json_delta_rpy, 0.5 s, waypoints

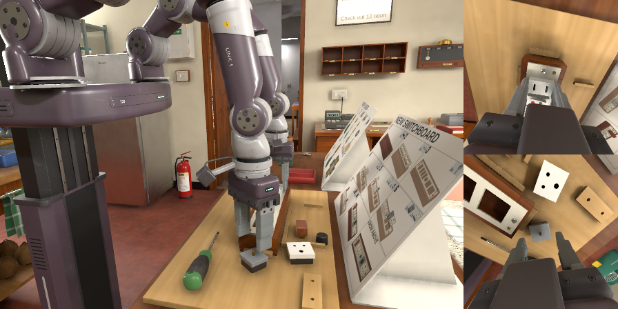R 450 -169 79, 0 0 -100, 74 -68 0, 55. L 453 141 73, 0 0 -100, 100 -1 0, 43. Base. Camera 551 -662 363, -26 93 -24, 96 26 -3

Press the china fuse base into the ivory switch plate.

{"right": {"position": {"x": -0.5, "y": 1.3, "z": -18.0}, "rotation": {"roll": -0.5, "pitch": 0.1, "yaw": 0.0}}, "left": {"position": {"x": -1.2, "y": -0.5, "z": 0.1}, "rotation": {"roll": 0.0, "pitch": 0.0, "yaw": 0.5}, "grip": 0.59}, "base": {"forward": -0.1, "left": 0.1, "turn_left": 0.0}}
